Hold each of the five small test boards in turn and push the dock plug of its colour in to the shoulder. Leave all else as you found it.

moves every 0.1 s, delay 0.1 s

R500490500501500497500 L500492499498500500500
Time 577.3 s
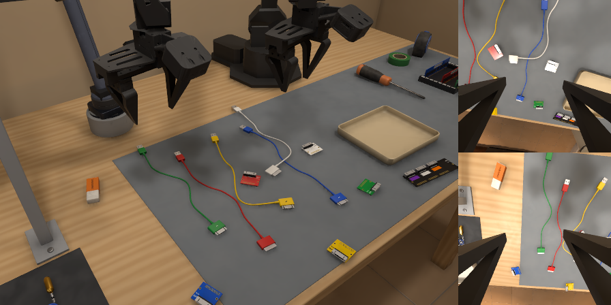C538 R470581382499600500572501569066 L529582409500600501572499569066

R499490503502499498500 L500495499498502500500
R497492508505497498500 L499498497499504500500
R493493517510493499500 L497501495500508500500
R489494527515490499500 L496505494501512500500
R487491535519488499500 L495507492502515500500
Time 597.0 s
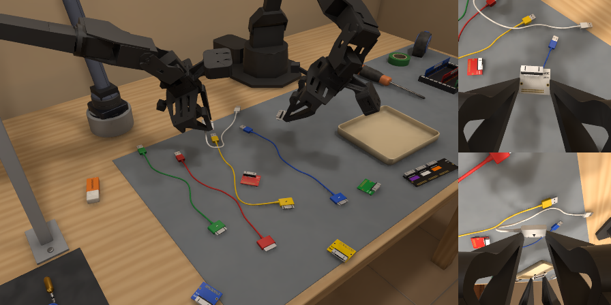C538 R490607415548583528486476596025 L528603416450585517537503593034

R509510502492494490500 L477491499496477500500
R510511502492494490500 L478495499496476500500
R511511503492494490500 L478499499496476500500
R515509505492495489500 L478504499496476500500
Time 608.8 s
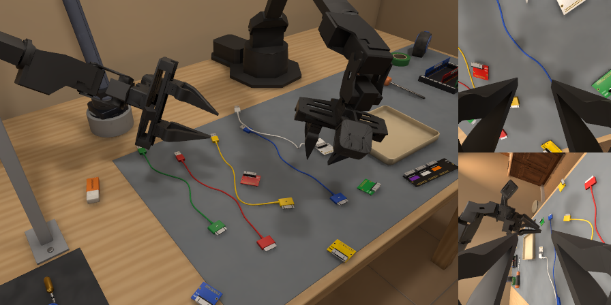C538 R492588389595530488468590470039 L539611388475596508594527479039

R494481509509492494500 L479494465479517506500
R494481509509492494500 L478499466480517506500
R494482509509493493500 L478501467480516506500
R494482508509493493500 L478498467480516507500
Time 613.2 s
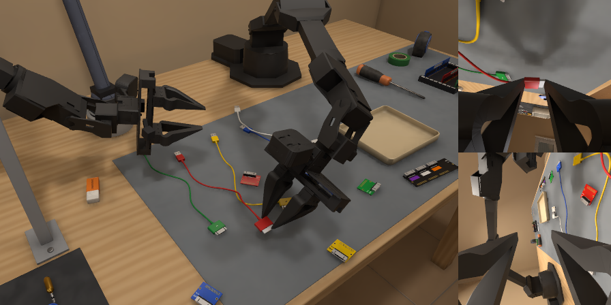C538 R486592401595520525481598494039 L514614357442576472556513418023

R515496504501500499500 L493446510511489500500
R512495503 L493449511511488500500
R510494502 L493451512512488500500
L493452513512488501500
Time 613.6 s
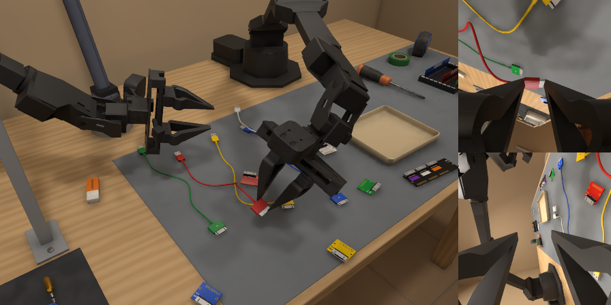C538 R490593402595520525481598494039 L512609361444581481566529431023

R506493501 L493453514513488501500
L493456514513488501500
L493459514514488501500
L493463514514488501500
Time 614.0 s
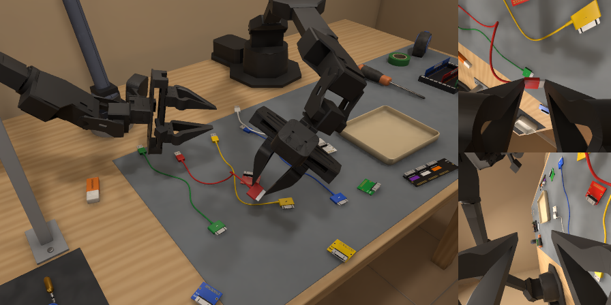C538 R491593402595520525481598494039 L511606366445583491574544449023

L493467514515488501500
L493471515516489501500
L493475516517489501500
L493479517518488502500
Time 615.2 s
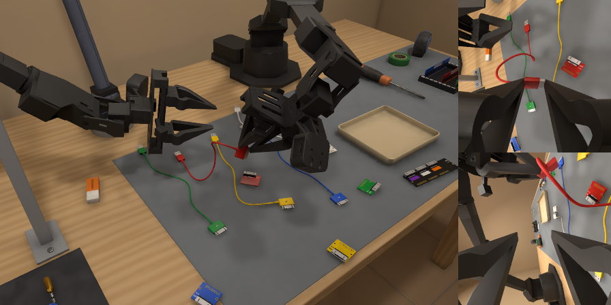C538 R491593403595520525481598494039 L505598383439576522579557521023

L495467518515487501500
L496467517515487501500
L497467517515486501500
L497468517515486502500
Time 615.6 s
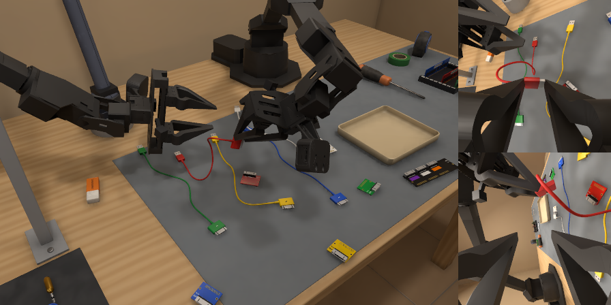C538 R491593403595520525481598494039 L504596388435570529574550545023

L496469517515486502500
L496469518515486502500
L496469518515487502500
L496470516513487502500
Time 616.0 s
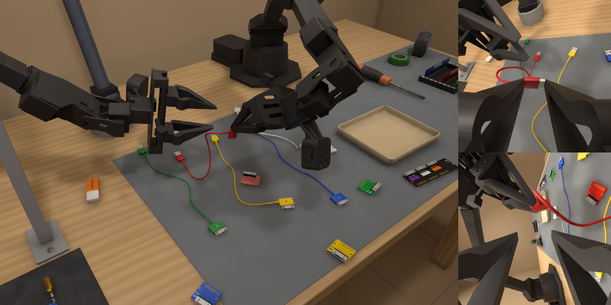C538 R491593403595520525481598494039 L502594393429562533564538566023

L497471514512488501500
L497473512509490501500
L497474510506491501500
L498475507503493501500
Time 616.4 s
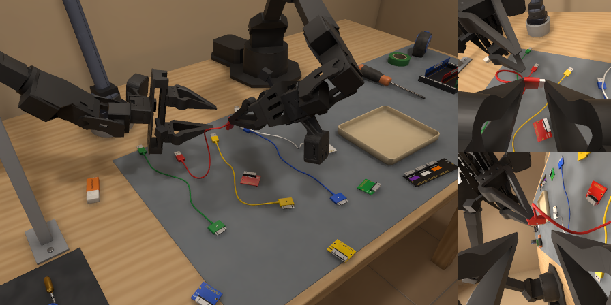C538 R491593403595520525481598494039 L501592397424555535555525580023

L498476505500495501500
L499477503498497500500
hold
hold
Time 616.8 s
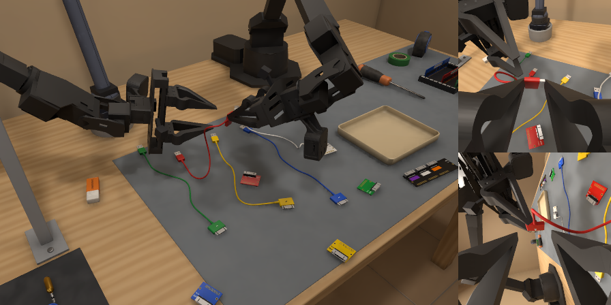C538 R491593403595520525481598494039 L501592399422552535551520583023

hold
R506494501501499499500
R510495501500498501500
R515495502
R518495503500498501500
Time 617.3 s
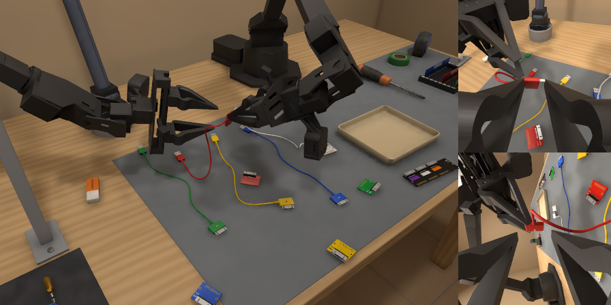C538 R492594403594521526480598493039 L501592399422552535551520584023

R519495504
R518496504
R515495503
R512494503
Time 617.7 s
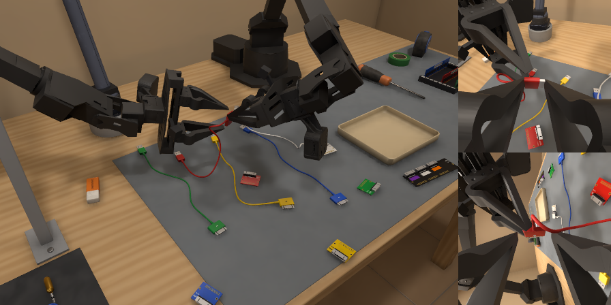C538 R496595404593523527478597492039 L501592399422552535551520584023

hold
R506493501
hold
hold
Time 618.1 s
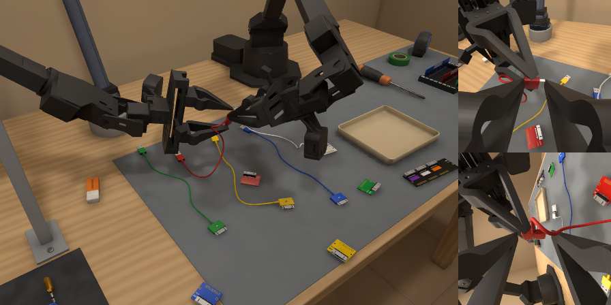C538 R498595404593523528478597492039 L501592399422552535551520584023

hold
R504491500501500498461
hold
hold
hold
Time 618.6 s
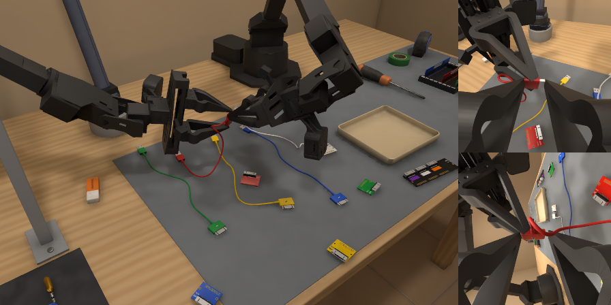C538 R498595404593523528478597492028 L501592399422552535551520584023

hold
hold
L500478500495499500521
hold
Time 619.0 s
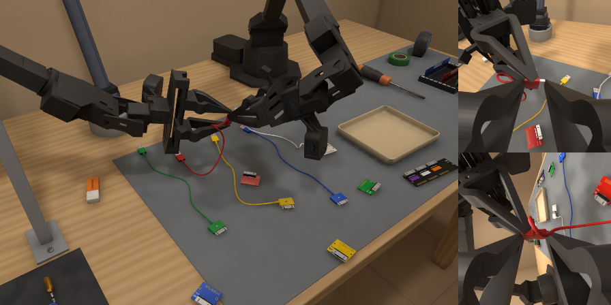C538 R498595404593523528478597492025 L501592399422552535551520584023

hold
L501479500
L507482497496500501500
L514484493498500501500
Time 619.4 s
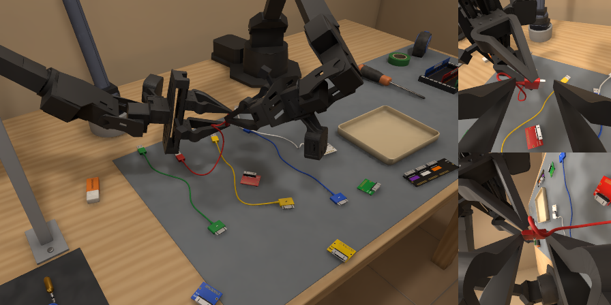C538 R498595404593523528478597492025 L501592399422552535551520584044

L519482491
L520485491
L515488493
hold
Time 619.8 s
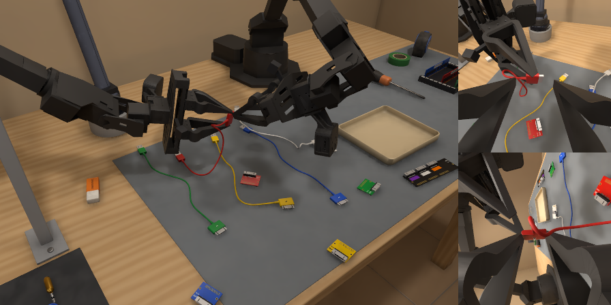C538 R498595404593523528478597492025 L505589397422552535551520584044

hold
hold
R500491500503502499500 L501497499496503499500
R497490500507504501500 L501500498494506498500
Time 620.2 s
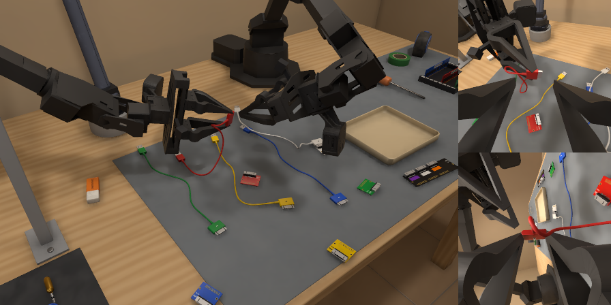C538 R498595404593523528478597492025 L507588397422552535551520584044

R492486500512507503500 L500504497491510495500
R488482500516509504500 L498507496489513493500
R486481500519511505500 L498509496487516492500
R486478500520512506500 L498510496486517492500
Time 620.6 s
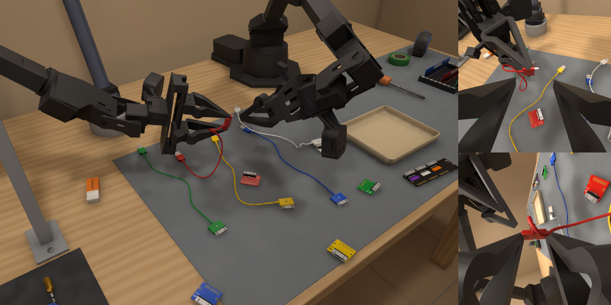C538 R496598404594526524473596501025 L508590396427557537558523578044

R487481500521512506500 L499511496487518492500
R487484499521512507500 L499512495487518492500
R487486499521512507500 L500512495488519492500
R487486498521512507500 L500511495488519492500
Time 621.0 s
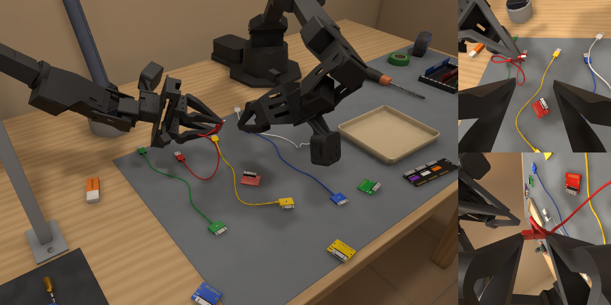C538 R493599403593532517465591523025 L508595395440568541573527563044

R488487499521512507500 L500510495488519492500
R488487499521513507500 L499510495489519492500
R488487499520513507500 L499511495489519492500
R487487499520513507500 L499512494489520492500
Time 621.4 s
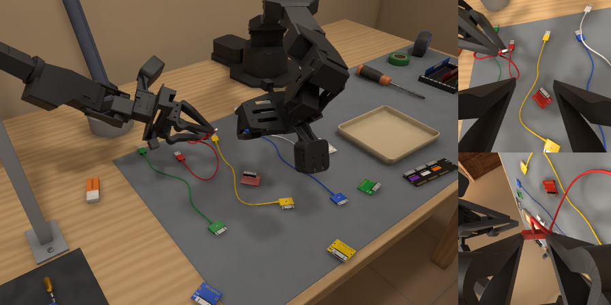C538 R489602402591540511460579545025 L508600394454578544586526543044

R488487498520512507500 L499512493489520492500
R489486498520512507500 L499512493490520492500
R491485498517510505500 L499512493490520493500
R493483500512507502500 L499512494491519493500
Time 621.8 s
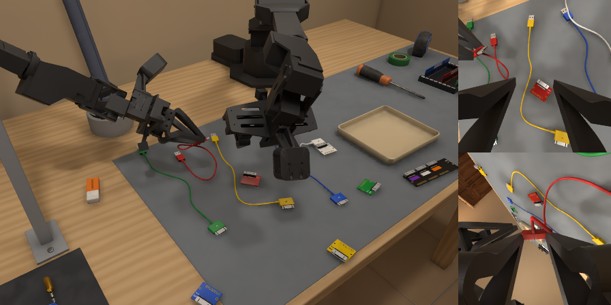C538 R485605401587549506459564565025 L508605393471585544595522521044

L499508494493514495500
hold
R500479502503500497500
L499497498
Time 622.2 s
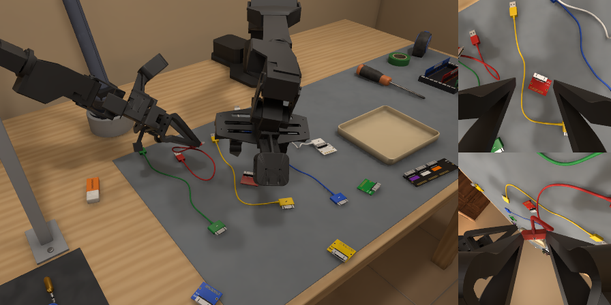C538 R483606400585553505461557573025 L508609391483589543598517504044

hold
hold
R503485500504501498500 L499496498498502500500
R504491499506504501500 L500498497498504499500
R504491501511506503500 L500501497497507498500
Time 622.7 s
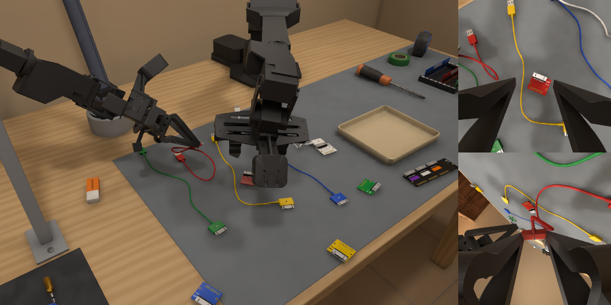C538 R483606400585553505461556573025 L508610391484589542599517503044

R504490505515508505500 L499504496496509497500
R504488510517508506500 L498505497496511497500
R503488512518508507500 L498508498497511496500
R503489512519508508500 L499509500498512496500
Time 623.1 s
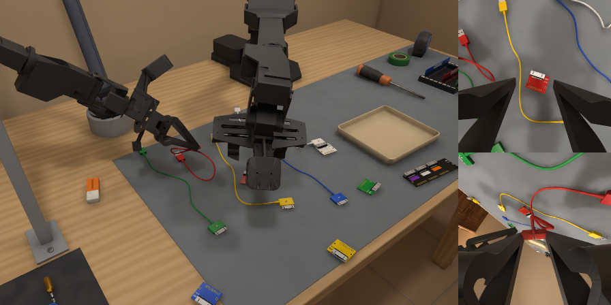C538 R483607401581558505463545581025 L509611391489590541599514495044

R503491511519509508500 L499508499497511496500
R504491510519509508500 L499498497494511496500
R504491509519509507500 L499487495492511496500
R505492508517508506500 L499483494491511497500
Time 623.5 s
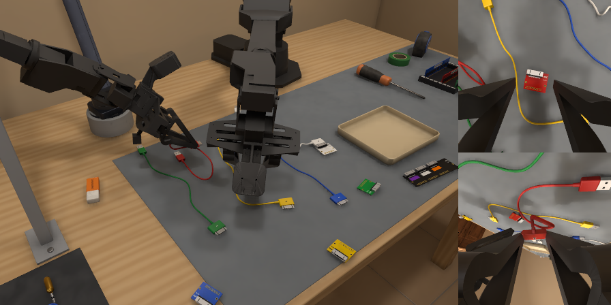C538 R482608404575566509467526591025 L509615391498591541598510483044

R505492507515508505500 L499480494491509498500
R505492506512506504500 L498480494492507498500
R505492505509504502500 L498481494493505499500
L498481495
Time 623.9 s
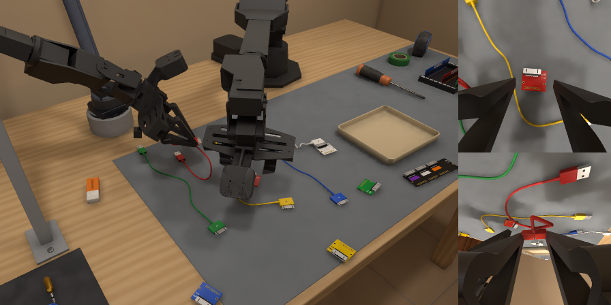C538 R482608405570570513473509596025 L509618390505592538596506473044

hold
R505492502
R505492502502500498500
L499480496
